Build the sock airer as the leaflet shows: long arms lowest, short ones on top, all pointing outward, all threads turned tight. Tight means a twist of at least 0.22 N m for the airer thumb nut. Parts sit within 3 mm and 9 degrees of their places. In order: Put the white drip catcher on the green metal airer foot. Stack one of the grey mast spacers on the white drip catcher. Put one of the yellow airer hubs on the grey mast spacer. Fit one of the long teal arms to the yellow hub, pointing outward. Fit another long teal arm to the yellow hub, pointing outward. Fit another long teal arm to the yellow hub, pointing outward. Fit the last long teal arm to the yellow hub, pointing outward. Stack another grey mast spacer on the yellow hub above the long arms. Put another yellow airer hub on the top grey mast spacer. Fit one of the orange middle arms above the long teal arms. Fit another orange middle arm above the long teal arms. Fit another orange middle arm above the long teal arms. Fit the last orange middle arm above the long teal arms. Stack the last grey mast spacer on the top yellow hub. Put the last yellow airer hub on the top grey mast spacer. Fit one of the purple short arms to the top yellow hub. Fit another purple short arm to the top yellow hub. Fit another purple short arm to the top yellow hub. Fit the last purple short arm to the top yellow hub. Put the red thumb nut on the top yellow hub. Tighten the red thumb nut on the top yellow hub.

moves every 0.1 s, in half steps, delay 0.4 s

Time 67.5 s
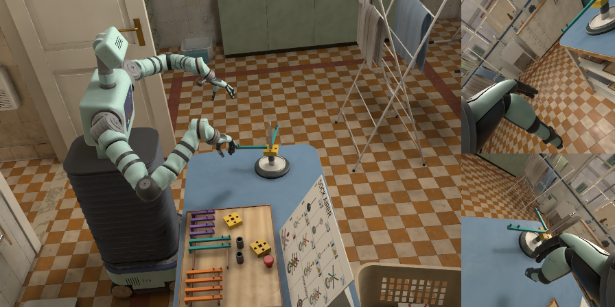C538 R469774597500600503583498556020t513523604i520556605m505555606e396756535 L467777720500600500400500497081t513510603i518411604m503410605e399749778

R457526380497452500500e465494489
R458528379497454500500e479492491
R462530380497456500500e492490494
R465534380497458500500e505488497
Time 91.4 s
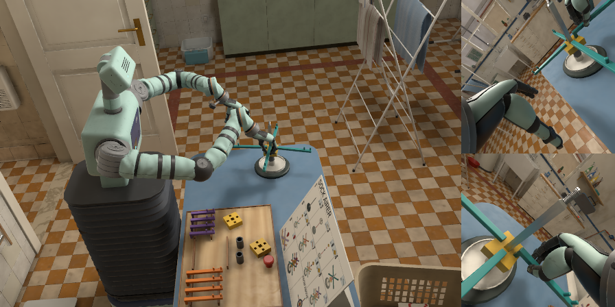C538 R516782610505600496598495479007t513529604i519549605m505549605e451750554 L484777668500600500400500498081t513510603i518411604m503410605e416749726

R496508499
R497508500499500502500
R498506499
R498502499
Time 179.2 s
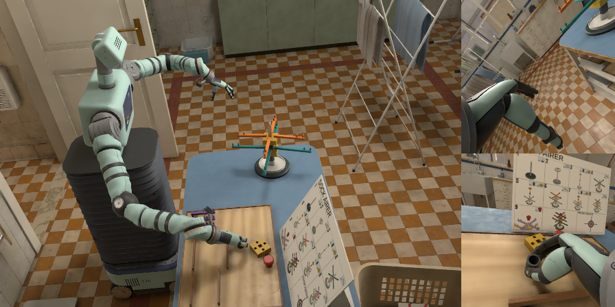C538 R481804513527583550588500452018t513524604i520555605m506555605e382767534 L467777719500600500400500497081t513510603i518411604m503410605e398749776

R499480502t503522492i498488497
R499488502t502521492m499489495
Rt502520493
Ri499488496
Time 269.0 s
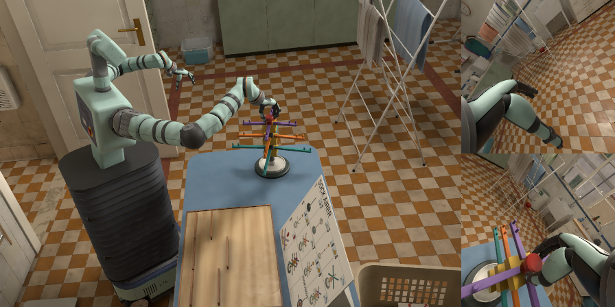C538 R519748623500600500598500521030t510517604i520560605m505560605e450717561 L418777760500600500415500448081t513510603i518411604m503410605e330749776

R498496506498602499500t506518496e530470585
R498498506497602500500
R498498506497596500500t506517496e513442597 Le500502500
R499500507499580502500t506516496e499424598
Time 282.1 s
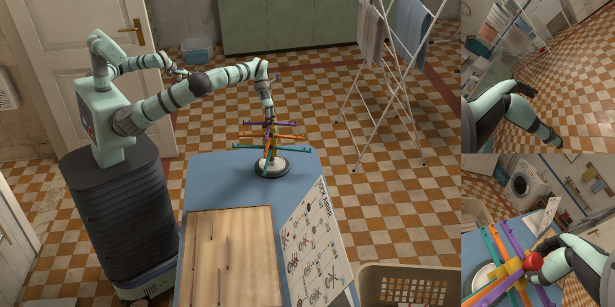C538 R519749624499600500528500404035t511517604i520565605m504564606e455692596 L418777761500600500415500448081t513510603i518411604m503410605e330749776

R498498499503398500500
R497498497503398500500t501499500e472522430
R497498497502398501500m501500500
R497496497502398501500
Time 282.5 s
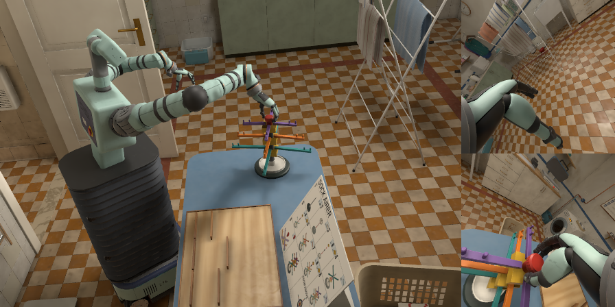C538 R519748624500600499591499459039t512514604i520566605m505566606e451696574 L418777760500600500415500448081t513510603i518411604m503410605e330749776

R500498497503400500500
R501498498503400500500
R501498498502400501500
R498498499503398503500
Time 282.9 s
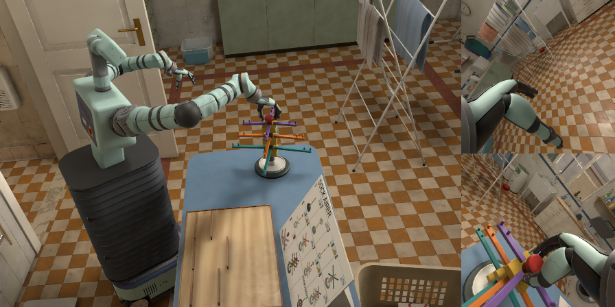C538 R518749624500600499597501526040t512513604i520565605m505566606e446700562 L418777760500600500415500448081t513510603i518411604m503410605e330749776

R499496502503398503500
R499496502502398501500e555546575
R497496503502404501500
R497496503500412503500
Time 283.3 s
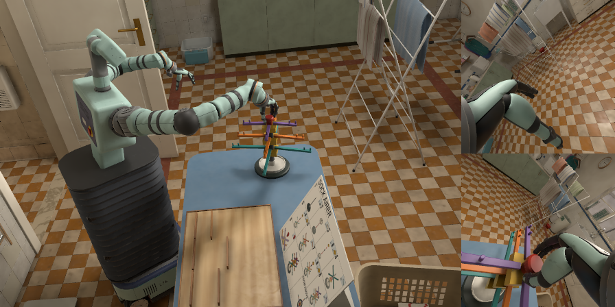C538 R519748624501600499552501586040t513513604i520565605m506566606e449705563 L418777760500600500415500448081t513510603i518411604m503410605e330749776

R496500499500428503500
R494510498499460502500t500501500i500499500m500498500
Rt500505500i500495500m500494500
R491500498499498502500
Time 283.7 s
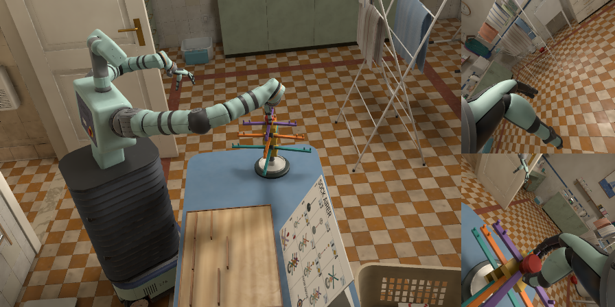C538 R519747624501600500480500598040t513513604i520565605m506566606e460716582 L418777760500600500415500448081t513510603i518411604m503410605e330749776

Rt500505500m500495500
R494498501499500502500t500501500i501500500m500499499
R496498502t502514497i500495499m499494498
Rt503525492i499489497m499488495
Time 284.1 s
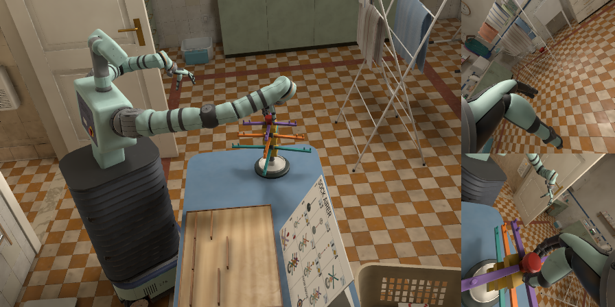C538 R519748624501600501456500590035t513515604i520563605m506563606e462719591 L418777760500600500415500448081t513510603i518411604m503410605e330749776

Rt504531489i498486496m499486495
Rt503528490i498487497m500488496
R493496502500508500500t503527491i498486497m500488496
R493496502500520500500t503525492i499487497m500489496e494520469
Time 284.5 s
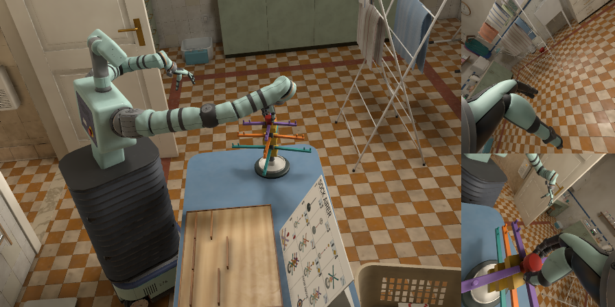C538 R519748624500600500456500590030t512517604i520561605m505559605e462719592 L418777760500600500415500448081t513510603i518411604m503410605e330749776

R493498502500548500500t503522494i499490498m500491497
R494498501500580500500t504519495i499492498m500493498e472536399
R494496501501596498500t504514497i499495499m500495499
R494496501501602498500t505511498i499497499m500497499
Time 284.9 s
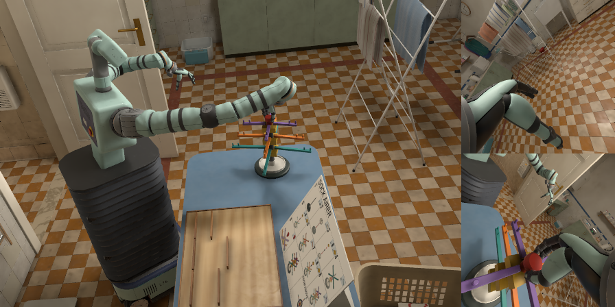C538 R519749624500600500460500592028t511518604i520560605m505558605e462721588 L418777760500600500415500448081t513510603i518411604m503410605e330749776

R496496502501602498500t505509499i499498500m500498500
R495496503501602498500i499497500
R495496503503602500500t504513497i499495499m500496499
R495498503503600500500t504514497i499494499m500495498
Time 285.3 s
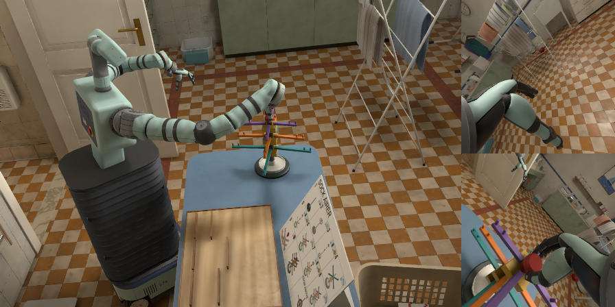C538 R519749623500600499518501598029t510518604i520560605m505558605e454724566 L418777760500600500415500448081t513510603i518411604m503410605e330749776

R495498506501600498500
R495498506501602498500t505514497m500494498
R495496506501604498500t505516496i499493498m500493498
R498496506500602500500t505517496i499492498
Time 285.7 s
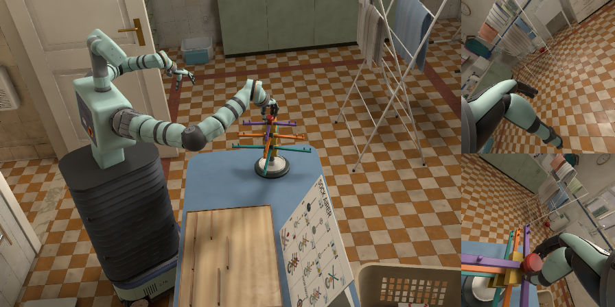C538 R519749623499600499582501558029t511518604i520560605m505559605e449718559 L418777760500600500415500448081t513510603i518411604m503410605e330749776

R498498506498602499500
R498498506498602499500t506518496m500492498
R498496506497602500500e528466588
R499498507497600500500e520446598 Le504502498
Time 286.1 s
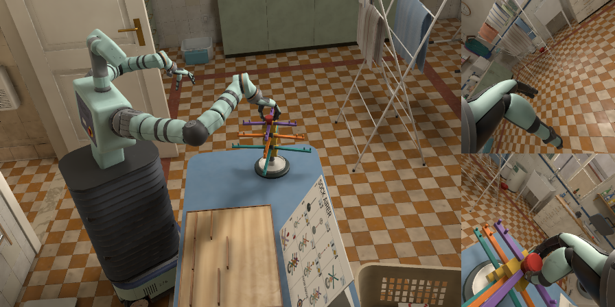C538 R519749623499600501599501485029t511518604i520560605m505559605e454716567 L418777760500600500415500448081t513510603i518411604m503410605e330749776

R499498507497590500500e509436596 Le500502500
R498500506497574500500e495424597
R499500504499564502500t505515496i499490498e484426601
R502496501500552497500t502508498i499494499m500495498
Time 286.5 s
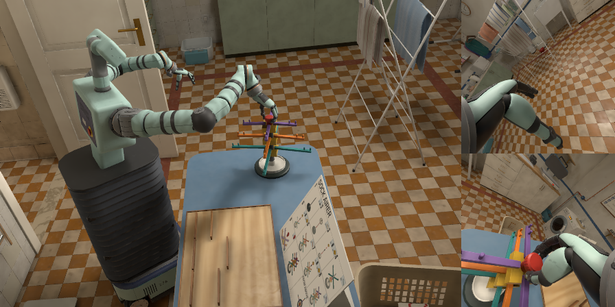C538 R518749623499600500561501421029t511519604i520561605m505559605e459709585 L418777760500600500415500448081t513510603i518411604m503410605e330749776

R502496501500530497500t499500500i500499500m500499500
R502496501501512498500t499499500i500501500m500501500
Rt500498500m500501500
Rt500497500i500501500m500501500
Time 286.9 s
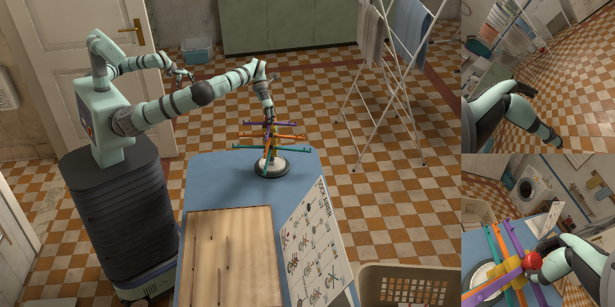C538 R518749624499600499508499400029t513520604i520562605m505560605e457695604 L417777760500600500415500448081t513510603i518411604m503410605e330749776

Rt500497500i500502500m500502500
Rt500496500i500503500m500503500
R498498499500496500500
R498498499500486500500i500501500e495494496
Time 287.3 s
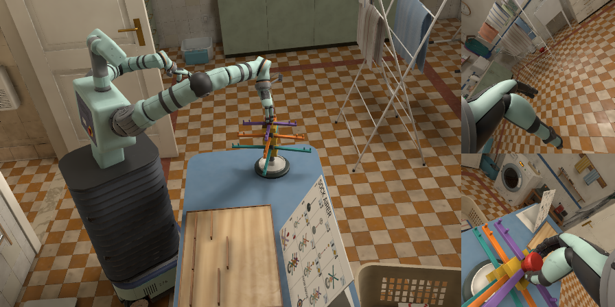C538 R519749624500600500502500400033t511518604i520564605m504563606e457694606 L418777760500600500415500448081t513510603i518411604m503410605e330749776

R497498497500466500500i500499500
R495496496500432500500i500498500
R497496497501408498500t501499500i500499500
R497496497501400498500m501500500
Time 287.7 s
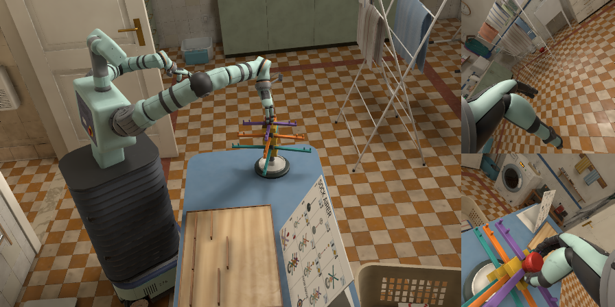C538 R519749624500600500505500400039t511514604i520566605m504566606e456693605 L418777761500600500415500448081t513510603i518411604m503410605e330749776

R497498497500398500500
R498498499502398501500
R498498499502400501500t501500500
R497498497503400500500
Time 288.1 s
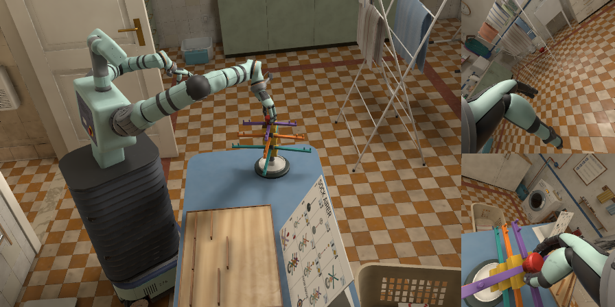C538 R519749624500600500556500417039t511514604i520565605m504566606e454692587 L417777761500600500415500448081t513510603i518411604m503410605e330749776

R498498496503398500500
R498496496503398500500
R500496497502398501500
R500498497502400501500
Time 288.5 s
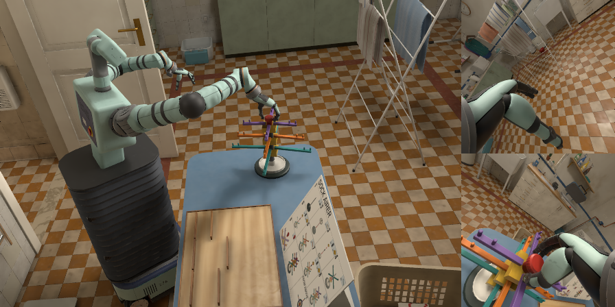C538 R519749624500600499598500480040t512513604i520565605m505566606e448698568 L418777760500600500415500448081t513510603i518411604m503410605e330749776

R500498500503400500500
R500498500503400500500e525518526
R500498500502398501500
R499496502503398503500e553546565
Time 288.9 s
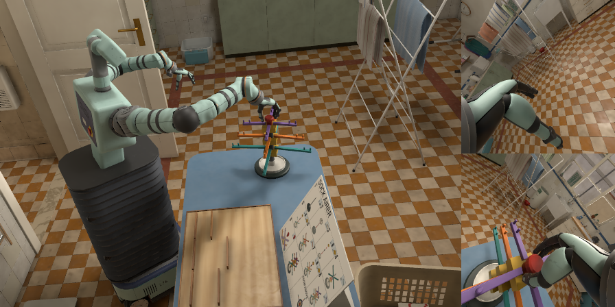C538 R518749624500600499584501554040t513513604i520565605m505566606e446703560 L418777760500600500415500448081t513510603i518411604m503410605e330749776

R497496503503400503500e560560587
R499498502502408501500
R497498500499418502500
R494506498497446503500
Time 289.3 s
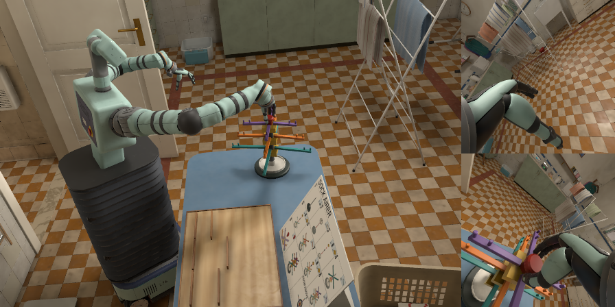C538 R519748624501600499523501597040t513513604i520565605m505566606e453709569 L418777760500600500415500448081t513510603i518411604m503410605e330749776

Rt500502500i500499500m500498499
R490502499499496502500t500505500i500495500m500494499
Rm500495500
R496498499t500504500i500495500m500495500
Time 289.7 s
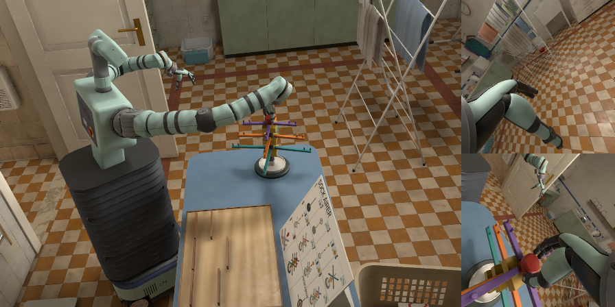C538 R520748624501600501457499591040t513513604i520565605m505566606e462719590 L418777760500600500415500448081t513510603i518411604m503410605e330749776

Rt500502500i499500500m500501500
Rt501512498i499495499m500496498
R494498501t502524493i499490497m500491496
Rt503531489i499486496m499487495
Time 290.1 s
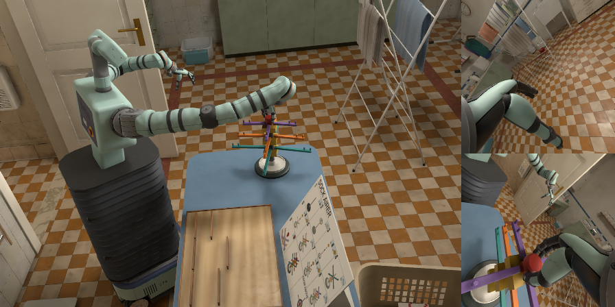C538 R519749623500600501456500590033t512516604i520561605m505561605e462719592 L417777760500600500415500448081t513510603i518411604m503410605e330749776

hold
R493496502500510500500i498485496m500488496
R493496502500522500500t503527491m500489497e496518468
R493498502500550500500t504525492i498487497m500490497e485538433
